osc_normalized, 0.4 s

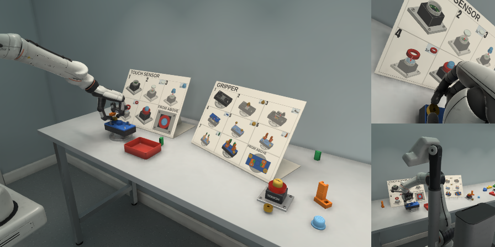R 671 25 68, 6 -2 -100, 88 -47 6, 8, tips 20 44 154, 26 84 157, 9 64 89, -15 61 79, -31 60 73. Base. Camera -186 -874 521, 80 47 -37, 50 -87 -1

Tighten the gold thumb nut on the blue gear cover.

[0.000, 0.000, 0.000, 0.000, 0.000, 0.000, 0.89, -0.038, -0.137, 0.063, -0.020, 0.129, 0.071, 0.000, 0.000, 0.000, 0.000, 0.000, 0.000, 0.000, 0.000, 0.000, 0.000, 0.000, 0.000]
